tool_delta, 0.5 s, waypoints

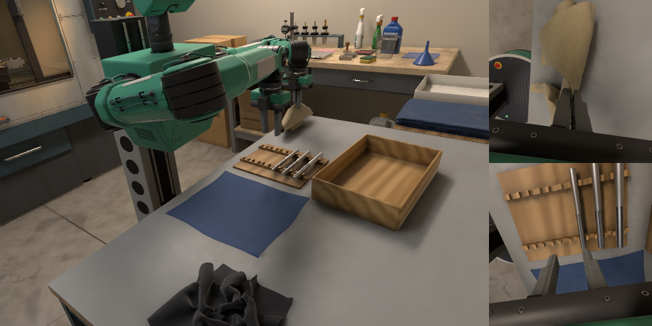R 58 376 892, 0 100 -1, 80 0 -61, 34. L 185 415 1220, 1 100 -1, 82 -1 -57, 3. Base. Camera 514, -3 48 88, 100 6 0

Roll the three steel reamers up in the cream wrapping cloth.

R500500500 L500527491500500500497
